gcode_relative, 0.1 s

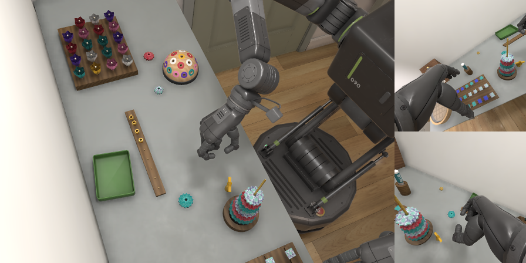R 585 -64 168, 8 33 -94, 98 -20 1, 15, tips 17 25 106, 18 65 107, 6 44 74, -10 40 66, -21 39 59. L 534 277 293, -2 -8 -100, -98 20 0, 96, tips 15 12 123, 21 -106 124, 4 -106 125, -13 -107 122, -28 -104 102. Camera 901 168 978, -34 -34 -88, -82 56 9

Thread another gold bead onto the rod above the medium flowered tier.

T1 G91 G1 X8.2 Y-20.2 Z-10.7 A-1.7 B0.4 C0.0 S10.7
